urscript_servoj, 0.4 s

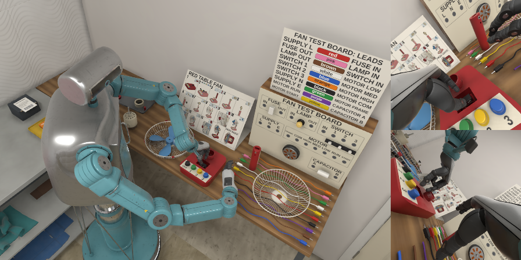R joints 42 14 -17 53 102 -65 -107, 594 -94 92, 40 59 -70, 1 76 65, 96, tips 15 -12 123, 21 106 124, 4 106 125. L joints 75 10 -98 91 37 -99 130, 491 40 69, 7 -8 -99, -73 -69 0, 10, tips 16 -28 125, 15 -65 125, 6 -42 72. Torso joints 349. Base. Camera 265 -932 1281, 13 69 -71, 99 -16 2
servoj([0.7359, 0.2450, -0.3015, 0.9279, 1.7780, -1.1419, -1.8589]) # right
rq_move(0) # right
set_thumb([0.015, -0.012, 0.123]) # right
set_index([0.021, 0.106, 0.124]) # right
set_middle([0.004, 0.106, 0.125]) # right
servoj([1.3122, 0.1696, -1.7027, 1.5818, 0.6491, -1.7213, 2.2685]) # left
rq_move(227) # left
set_thumb([0.016, -0.028, 0.125]) # left
set_index([0.015, -0.065, 0.125]) # left
set_middle([0.006, -0.042, 0.072]) # left
set_torso([0.349])
set_base([0.000, 0.000, 0.0000])

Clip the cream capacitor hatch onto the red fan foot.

servoj([0.7365, 0.2450, -0.3011, 0.9260, 1.7785, -1.1426, -1.8600]) # right
servoj([1.3409, 0.2074, -1.6696, 1.6739, 0.6754, -1.7843, 2.2703]) # left
rq_move(226) # left
set_index([0.015, -0.065, 0.126]) # left
set_middle([0.006, -0.043, 0.074]) # left
